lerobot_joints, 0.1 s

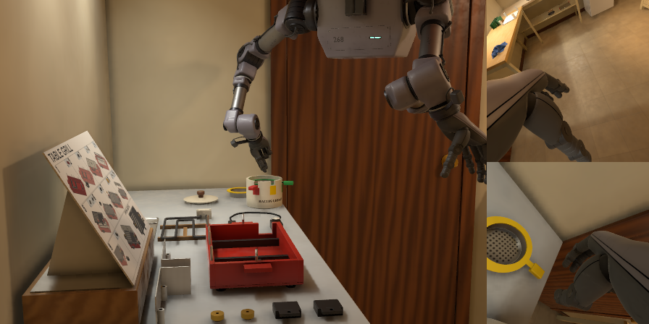R joints -59 56 100 -130 81 -29, -70 -435 977, -22 31 -92, -84 -54 2, 39, tips 15 20 124, 23 74 126, 5 74 125, -11 40 66, -27 38 59. L joints 39 6 57 -22 -108 132, 562 422 1120, 24 2 -97, 72 -67 17, 96, tips 15 12 123, 26 -105 124, 5 -106 125, -16 -106 122, -40 -102 103. Torso joints 800. Base. Camera 1795 610 1334, -84 -52 -15, -52 85 -1
{"right_j1.pos": -58.7, "right_j2.pos": 56.0, "right_j3.pos": 99.9, "right_j4.pos": -130.1, "right_j5.pos": 80.6, "right_j6.pos": -29.2, "right_grip.pos": 41, "right_thumb_x.pos": 14.9, "right_thumb_y.pos": 19.7, "right_thumb_z.pos": 124.2, "right_index_x.pos": 22.9, "right_index_y.pos": 74.2, "right_index_z.pos": 125.6, "right_middle_x.pos": 5.0, "right_middle_y.pos": 74.2, "right_middle_z.pos": 125.2, "right_ring_x.pos": -11.3, "right_ring_y.pos": 40.3, "right_ring_z.pos": 66.0, "right_little_x.pos": -27.1, "right_little_y.pos": 37.8, "right_little_z.pos": 59.0, "left_j1.pos": 38.6, "left_j2.pos": 6.4, "left_j3.pos": 57.3, "left_j4.pos": -21.7, "left_j5.pos": -107.9, "left_j6.pos": 132.3, "left_grip.pos": 100, "left_thumb_x.pos": 15.0, "left_thumb_y.pos": 12.0, "left_thumb_z.pos": 123.1, "left_index_x.pos": 25.9, "left_index_y.pos": -105.4, "left_index_z.pos": 124.4, "left_middle_x.pos": 5.0, "left_middle_y.pos": -106.2, "left_middle_z.pos": 125.3, "left_ring_x.pos": -16.1, "left_ring_y.pos": -106.4, "left_ring_z.pos": 121.7, "left_little_x.pos": -39.7, "left_little_y.pos": -102.1, "left_little_z.pos": 103.2, "t1.pos": 799.6, "forward.pos": 0.0, "left.pos": 0.0, "turn_left.pos": 0.0}

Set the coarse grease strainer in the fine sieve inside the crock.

{"right_j1.pos": -57.3, "right_j2.pos": 52.7, "right_j3.pos": 93.2, "right_j4.pos": -134.2, "right_j5.pos": 76.1, "right_j6.pos": -34.2, "right_grip.pos": 41, "right_thumb_x.pos": 15.0, "right_thumb_y.pos": 19.8, "right_thumb_z.pos": 124.2, "right_index_x.pos": 22.6, "right_index_y.pos": 73.8, "right_index_z.pos": 124.8, "right_middle_x.pos": 5.0, "right_middle_y.pos": 74.2, "right_middle_z.pos": 125.1, "right_ring_x.pos": -11.4, "right_ring_y.pos": 40.3, "right_ring_z.pos": 66.1, "right_little_x.pos": -27.2, "right_little_y.pos": 37.8, "right_little_z.pos": 59.1, "left_j1.pos": 38.6, "left_j2.pos": 6.4, "left_j3.pos": 57.3, "left_j4.pos": -21.7, "left_j5.pos": -107.8, "left_j6.pos": 132.3, "left_grip.pos": 100, "left_thumb_x.pos": 15.0, "left_thumb_y.pos": 11.9, "left_thumb_z.pos": 123.1, "left_index_x.pos": 25.9, "left_index_y.pos": -105.4, "left_index_z.pos": 124.4, "left_middle_x.pos": 5.0, "left_middle_y.pos": -106.2, "left_middle_z.pos": 125.3, "left_ring_x.pos": -16.1, "left_ring_y.pos": -106.4, "left_ring_z.pos": 121.6, "left_little_x.pos": -39.7, "left_little_y.pos": -102.0, "left_little_z.pos": 103.2, "t1.pos": 799.6, "forward.pos": 0.0, "left.pos": 0.2, "turn_left.pos": 0.0}
